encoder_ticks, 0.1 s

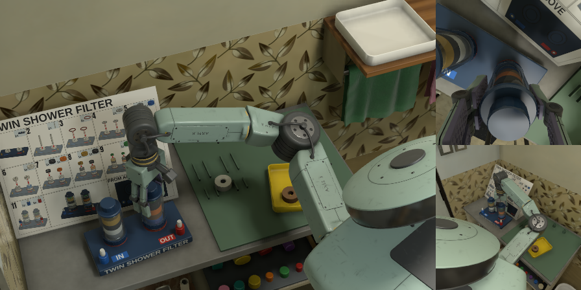R joints 30 107 -75 89 -73 104 -130, 724 155 115, 0 0 -100, 24 -97 0, 56. Torso joints 605. Base. Camera -268 741 1443, 55 -44 -71, -66 -75 -3
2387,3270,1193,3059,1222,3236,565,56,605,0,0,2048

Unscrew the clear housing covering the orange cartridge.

2382,3245,1218,3063,1199,3260,273,47,605,0,0,2048
